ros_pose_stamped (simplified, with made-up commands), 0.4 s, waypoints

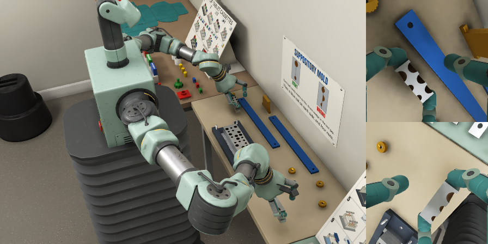R 399 -377 124, 43 0 -90, -90 0 -43, 54, tips 0 -32 145, 34 15 146, -34 15 146. L 519 281 54, 50 -5 -86, 86 -7 50, 54, tips 0 30 145, 34 -15 146, -34 -15 146. Base. Camera -49 -1193 1164, 16 78 -61, 96 -28 -10
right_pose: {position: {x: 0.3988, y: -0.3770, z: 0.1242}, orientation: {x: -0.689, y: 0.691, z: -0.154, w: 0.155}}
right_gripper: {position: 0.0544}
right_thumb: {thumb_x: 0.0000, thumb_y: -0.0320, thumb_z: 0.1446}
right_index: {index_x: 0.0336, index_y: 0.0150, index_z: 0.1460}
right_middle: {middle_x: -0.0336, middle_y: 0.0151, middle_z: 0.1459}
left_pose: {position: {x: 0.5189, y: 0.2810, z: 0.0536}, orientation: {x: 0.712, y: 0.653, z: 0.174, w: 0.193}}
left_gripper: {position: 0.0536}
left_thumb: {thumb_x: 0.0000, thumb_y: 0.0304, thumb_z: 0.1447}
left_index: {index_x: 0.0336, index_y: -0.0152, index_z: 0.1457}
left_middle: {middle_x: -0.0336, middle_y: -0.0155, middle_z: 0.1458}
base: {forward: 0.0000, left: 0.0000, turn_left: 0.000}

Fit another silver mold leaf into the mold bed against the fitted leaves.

right_pose: {position: {x: 0.3985, y: -0.3768, z: 0.1247}, orientation: {x: -0.689, y: 0.691, z: -0.154, w: 0.155}}
right_gripper: {position: 0.0398}
right_thumb: {thumb_x: 0.0000, thumb_y: -0.0315, thumb_z: 0.1443}
right_index: {index_x: 0.0223, index_y: 0.0127, index_z: 0.1437}
right_middle: {middle_x: -0.0224, middle_y: 0.0127, middle_z: 0.1436}
left_pose: {position: {x: 0.5168, y: 0.2592, z: 0.1080}, orientation: {x: 0.677, y: 0.689, z: 0.183, w: 0.184}}
left_gripper: {position: 0.0390}
left_thumb: {thumb_x: 0.0000, thumb_y: 0.0301, thumb_z: 0.1446}
left_index: {index_x: 0.0215, index_y: -0.0129, index_z: 0.1430}
left_middle: {middle_x: -0.0221, middle_y: -0.0129, middle_z: 0.1431}
base: {forward: 0.0000, left: 0.0001, turn_left: 0.000}
